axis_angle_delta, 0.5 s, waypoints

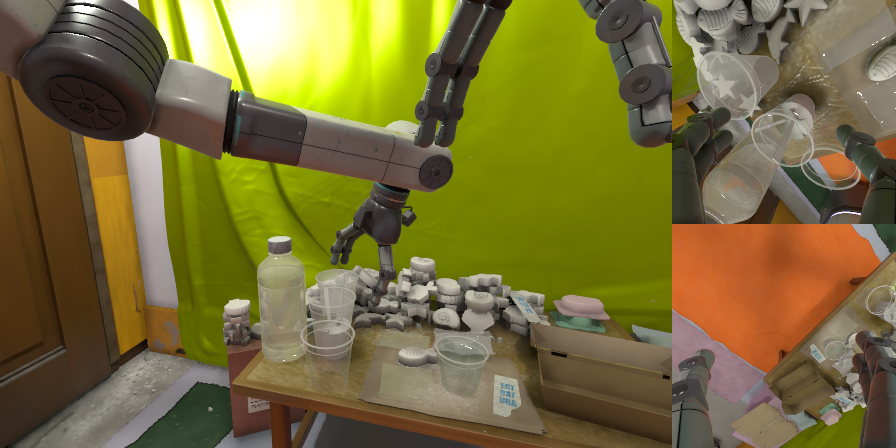R 670 101 381, 0 0 -100, 0 100 0, 126, tips 0 -75 146, 12 74 147, -12 74 147. L 758 445 143, -17 33 -93, 6 -94 -34, 98, tips 0 58 145, 12 -57 147, -12 -57 147. Camera 449 -57 369, 46 86 -22, 88 -47 -2

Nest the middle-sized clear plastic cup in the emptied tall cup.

right position: 0.0 0.0 0.0; rotation: -0.67 -0.74 0.03 0.1
left position: -2.4 -1.6 5.7; rotation: -0.12 -0.57 0.81 9.6; gripper: 9.8; thumb: 0.0 0.0 0.0; index: 0.0 0.0 0.0; middle: 0.0 0.0 0.0
